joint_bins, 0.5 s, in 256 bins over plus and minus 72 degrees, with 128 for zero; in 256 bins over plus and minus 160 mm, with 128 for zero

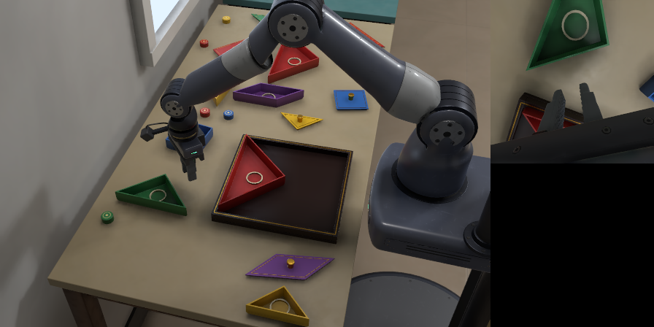R joints -5 63 64 0 54 -39, 616 45 81, -2 0 -100, 69 -73 -1, 24. Torso joints 582. Base. Camera 176 990 1075, 22 -70 -68, -96 -28 -2

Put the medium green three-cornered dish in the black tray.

120 144 95 128 144 194 55 128 128 128 128
